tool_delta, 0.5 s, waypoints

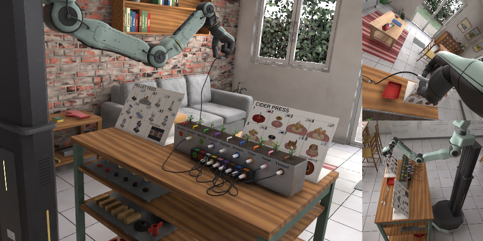R 214 156 1686, 4 100 -8, 85 0 53, 0, tips 22 43 128, 25 68 130, 8 54 76, -13 51 68. Base. Camera 1468, 2 28 96, 100 -5 0

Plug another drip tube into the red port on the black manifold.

R498499483500500500501t503516492i504483489m500500500r500499500 B500500500
